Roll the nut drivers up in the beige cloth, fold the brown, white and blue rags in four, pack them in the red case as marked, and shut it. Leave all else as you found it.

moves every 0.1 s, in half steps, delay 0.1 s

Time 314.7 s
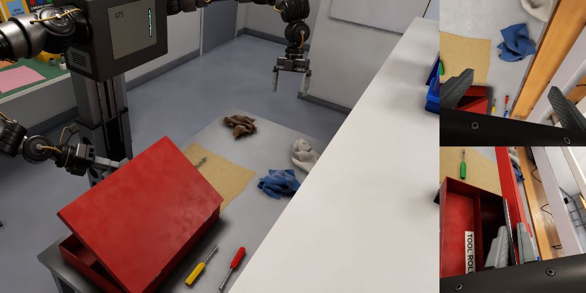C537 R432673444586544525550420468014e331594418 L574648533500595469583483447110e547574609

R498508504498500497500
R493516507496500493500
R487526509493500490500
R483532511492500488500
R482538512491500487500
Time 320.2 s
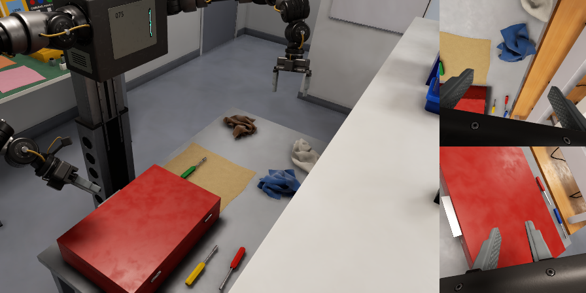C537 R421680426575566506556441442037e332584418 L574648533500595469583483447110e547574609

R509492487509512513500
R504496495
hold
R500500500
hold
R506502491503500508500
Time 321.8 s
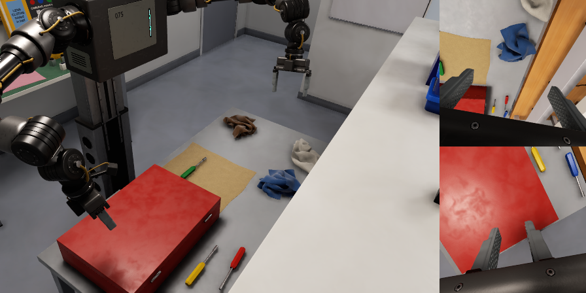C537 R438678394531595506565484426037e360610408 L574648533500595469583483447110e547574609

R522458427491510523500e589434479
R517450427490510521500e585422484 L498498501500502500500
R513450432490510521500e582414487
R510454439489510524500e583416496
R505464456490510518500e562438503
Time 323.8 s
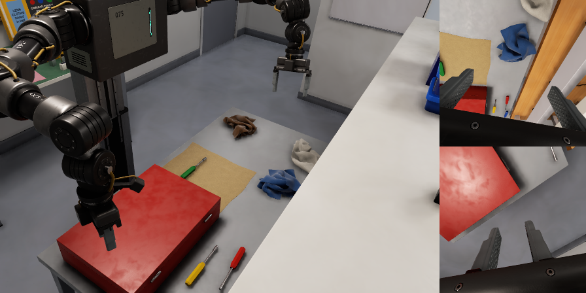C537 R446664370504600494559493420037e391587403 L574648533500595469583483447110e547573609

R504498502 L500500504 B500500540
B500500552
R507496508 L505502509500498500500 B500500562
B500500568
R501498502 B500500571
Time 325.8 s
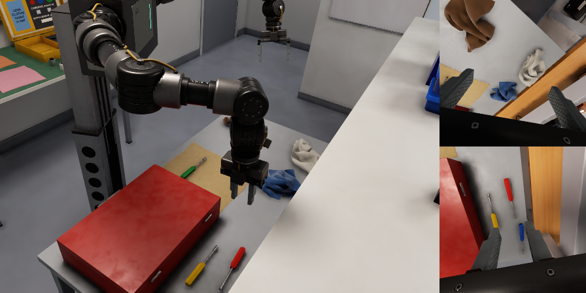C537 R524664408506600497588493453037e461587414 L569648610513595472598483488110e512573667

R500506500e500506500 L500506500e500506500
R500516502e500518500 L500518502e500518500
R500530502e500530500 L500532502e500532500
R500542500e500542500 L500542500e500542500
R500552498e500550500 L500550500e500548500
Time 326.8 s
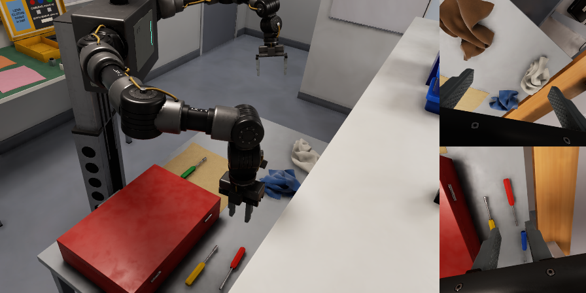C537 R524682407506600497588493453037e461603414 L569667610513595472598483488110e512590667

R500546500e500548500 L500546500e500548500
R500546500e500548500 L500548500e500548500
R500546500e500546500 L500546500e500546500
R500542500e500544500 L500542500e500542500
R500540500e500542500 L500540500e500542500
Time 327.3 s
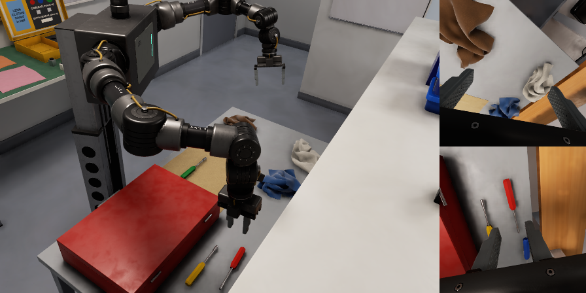C537 R524693407506600497588493453037e461615414 L569678610513595472598483488110e512602667

R500542500e500542500 L498542500e500544500
R500544500e500544500 L498542500e500544500
R500540502e500542500 L500540500e500540500
R500530500e500536500 L500530500e500534500
R498518500e500524500 L500518500e498524500
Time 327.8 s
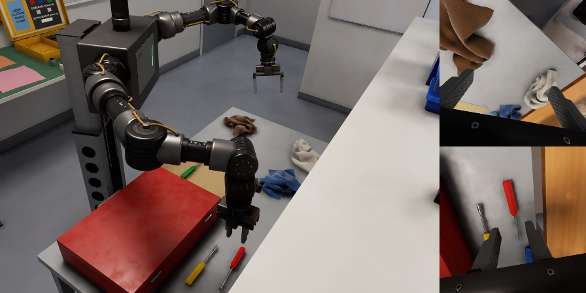C537 R524705408506600497588493453037e462626414 L569689610513595472598483488110e512613667

hold
hold
hold
R500502500
hold
R500502500 L500502500
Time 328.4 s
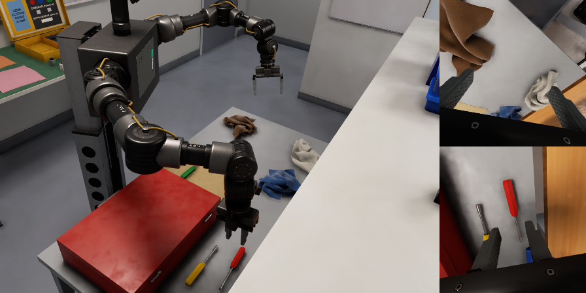C537 R524706408506600497588493453037e461629414 L569690610513595472598483488110e512616667

R502518502
R504540501e508508503
R508560501500500502500e518508512
R510572503e522516513
R508574503500502502500e520530516
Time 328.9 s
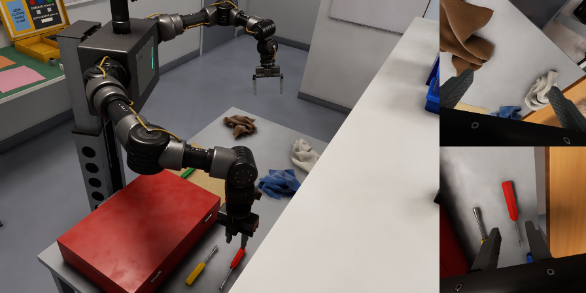C537 R525713408505600497588494453037e463630415 L569690610514595472598482488110e512615667

R508564501
R504556500
R502548498
R502540500
R502536500
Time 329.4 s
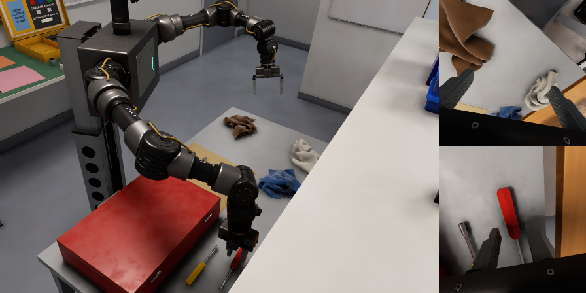C537 R527728408504600497588495452037e468638418 L569691610513595472598483488110e512616667

R502528498
R500520498
R500510500
hold
hold
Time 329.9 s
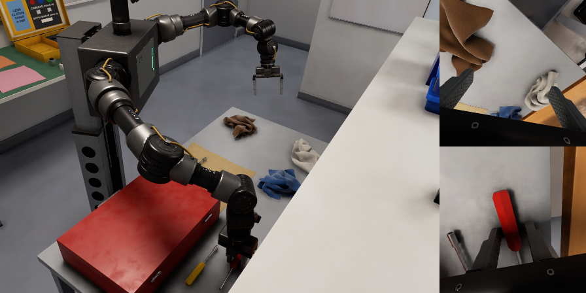C537 R527736407504600497588495452037e469642419 L569691610513595472598483488110e512616667

R500500500500500500463
hold
hold
hold
hold
hold
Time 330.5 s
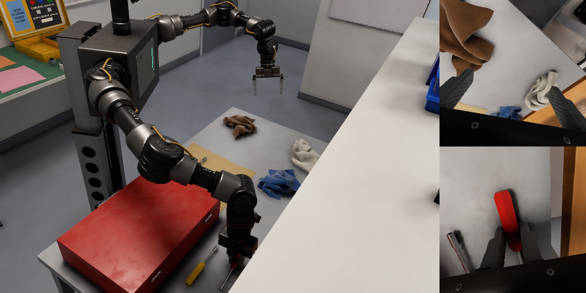C537 R527736408504600497588495452021e469642419 L569691610513595472598483488110e512616667

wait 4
R498500500
hold
hold
hold
R500470502
R501440506
R503414512
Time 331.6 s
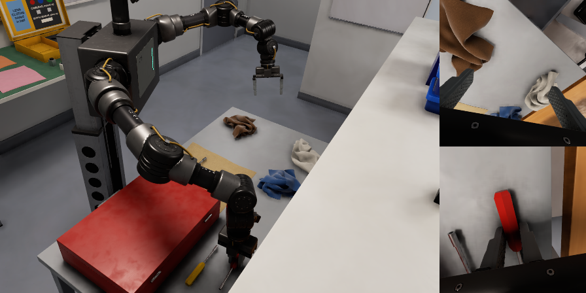C537 R527735408504600497588495452021e469641419 L569691610513595472598483488110e512616667

R502406516e493436493
R504412520502502500500e496428497
R505426526e500436504
R508444535e507448509
R510462549500502502500e512464513
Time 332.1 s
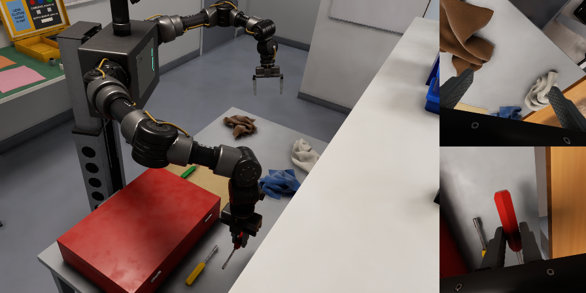C537 R528713412505600497587494451021e466626417 L569691610513595472598483488110e512616667

R515470569e520474518
R516474585500504502500e527472525
R520474600e532472530
R519476608502502502500e537476536
R518480611502502502500e537472540
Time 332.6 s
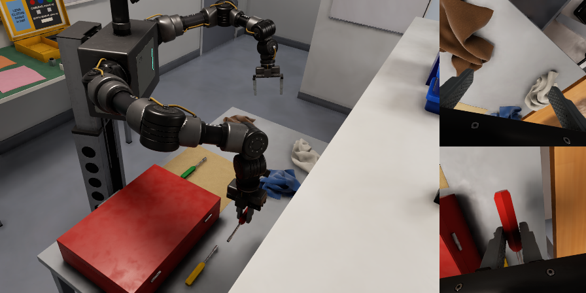C537 R531705427504600497586495450021e472617422 L569691610513595472598483488110e512616667

R513484609502504500500e537474542
R507490602e535486538
R500494597502502502500e530496533
R491496588502502502500e526490531
R480500583e520480530
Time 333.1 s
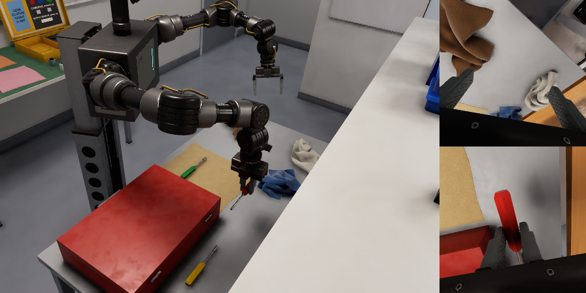C537 R535701457503600498585496447021e481613432 L569691610513595472598483488110e512616667

R472502584e518482528
R464504587502502502500e520492528
R459506590
R454508588
R450510589502500502500
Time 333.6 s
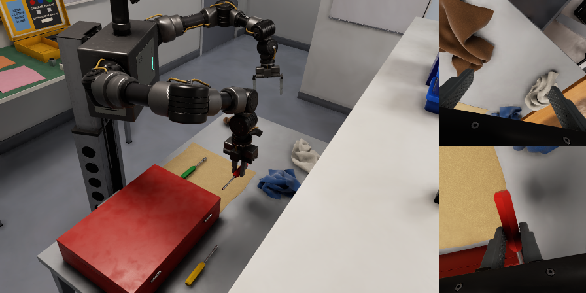C537 R527702479503600499584497446021e486610439 L569691610513595472598483488110e512616667

R450510587502502502500
R448512583
R447514579500502502500e530506549
R451514573e528504547
R454514566502500502500e526508545
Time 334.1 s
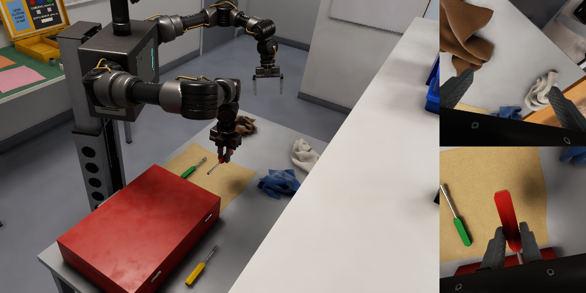C537 R515705500502600499583498445021e493612449 L569691610513595472598483488110e512616667

R457516558502500502500e523512539
R460516549502502504500e519510540
R467520540e517516538
R470526536
R472532534
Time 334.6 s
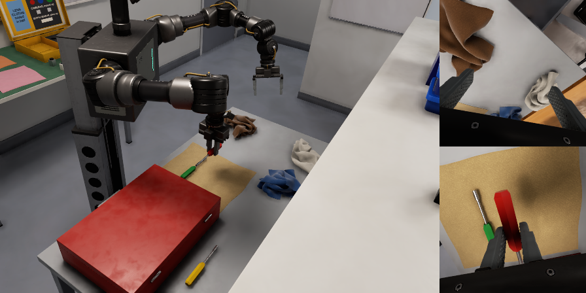C537 R504709515500600500583500444021e499614460 L569691610513595472598483488110e512616667

R472538532
R473540527
R477540523
R484534516
R489524511
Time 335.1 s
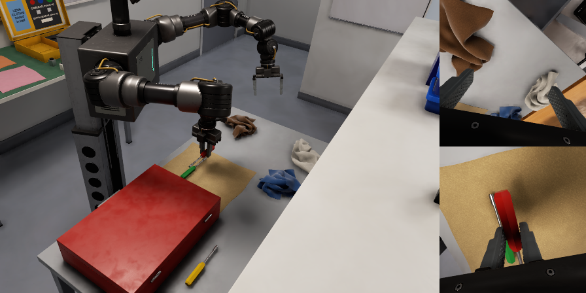C537 R497719522500600500583500444021e503623468 L569691610513595472598483488110e512616667

R493512507
R496504502
hold
hold
R500514500
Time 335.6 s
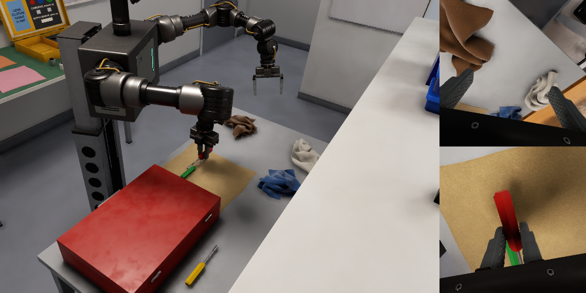C537 R496722524500600500583500444021e504626470 L569691610513595472598483488110e512616667

R500530500
R500540500
R500540500
R500534500
R498524500500498498500
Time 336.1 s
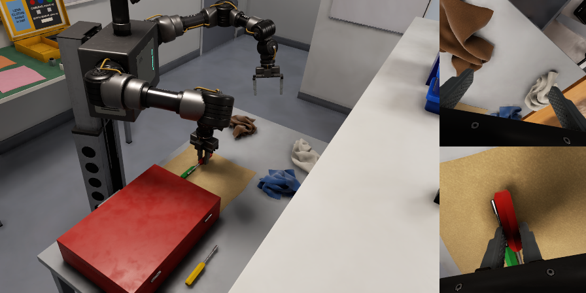C537 R496730524500600500583501444021e504632470 L569691610513595472598483488110e512616667

R500512500
hold
R500500500
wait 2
R500500500498500500510
R500500500498500500509
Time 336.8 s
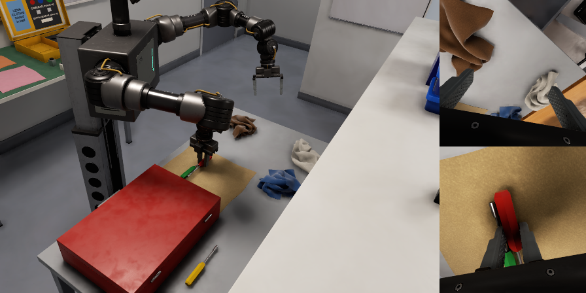C537 R496733524500600500583500445021e504635471 L569691610513595472598483488110e512616667

hold
hold
hold
hold
hold
hold
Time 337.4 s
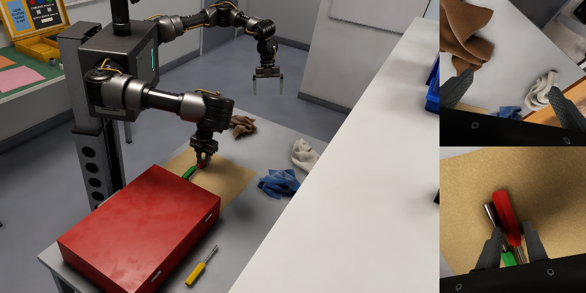C537 R496733524500600500583499445030e504635472 L569691610513595472598483488110e512616667

R500486498
R500470498e499470494 Le500498500
R500456498502502500500e497460494
R500450498e497454488
R501450494
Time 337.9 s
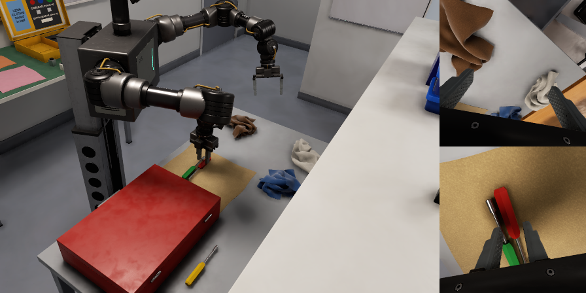C537 R496726524501600500583500444030e504630471 L569691610513595472598483488110e512616667

R501450492500500502500
R502452486
R505450475500500500503
R507450457
R509450440
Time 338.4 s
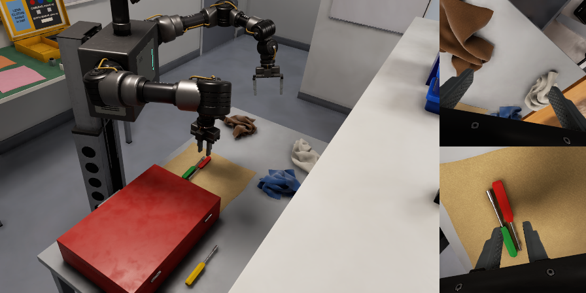C537 R497713520500600501583500444031e502620466 L569691610513595472598483488110e512616667

R509450426
R510452418e452460417
R511458410e443464416
R511464406500500502503e437470417
R507474406e436472425
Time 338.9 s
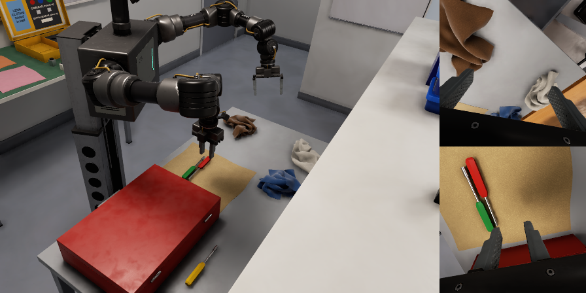C537 R499702499500600501583500444036e491610446 L569691610513595472598483488110e512616667

R507482406e435472431
R506492405e438488437
R504496405
R500500399
R497500392
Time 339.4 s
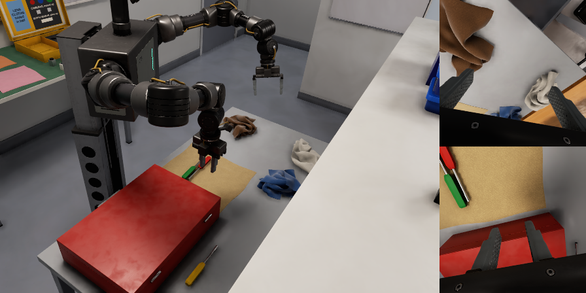C537 R501698475499600501583501444036e474606428 L569691610513595472598483488110e512616667

R496500386498498500500
R496500384e427510451
R496500384
R496500384500500500500 L500500502
R494500388
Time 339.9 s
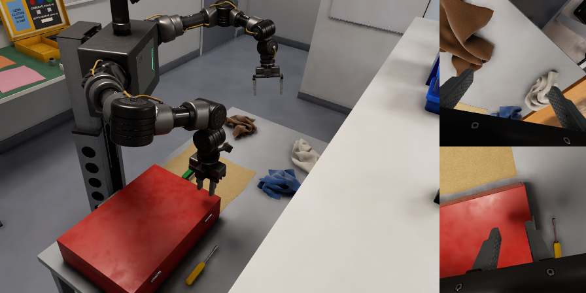C537 R500698449499600501583501445036e455610413 L569691610513595472598483488110e512616667

R495500392
R498498400498498500500
R500500405e477504491
R501510413498498502500e489504495
R504524415
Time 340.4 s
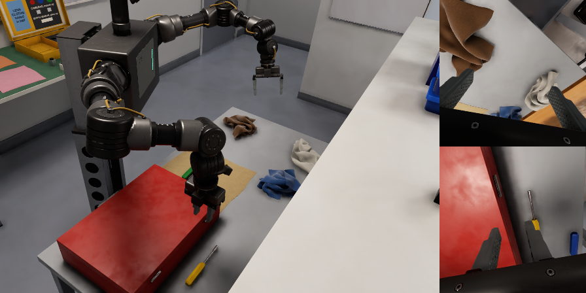C537 R499699420499600502584502446036e443614407 L569691610513595472598483488110e512616667

R504540419500500502500
R505550425
R503548441500498500500
R503538457
R503522477
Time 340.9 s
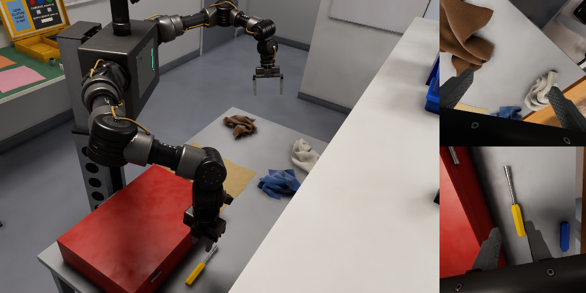C537 R499709402497600503585504447036e444618407 L569691610513595472598483488110e512616667

R501508492498500500500
R502500500
hold
hold
hold
hold
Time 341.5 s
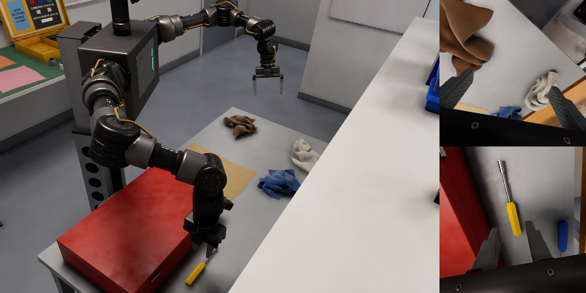C537 R499711400497600502585504447036e445620407 L569691610513595472598483488110e512616667

R500500502
hold
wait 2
R500514500
R500532500
R498546500500500502500
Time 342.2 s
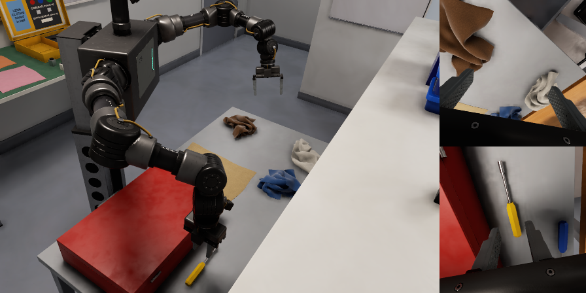C537 R500711400497600502585504447036e446620407 L569691610513595472598483488110e512616667

R498552500e510534501
R498552500502500502500
R496550500
R498544502e504532498
R498542500
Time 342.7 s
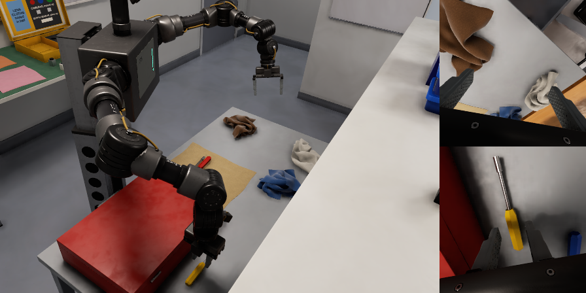C537 R499725400495600503585506447036e449627407 L569691610513595472598483488110e512616667

R498538500
R498534500
R498528502
R500518502
R500510500
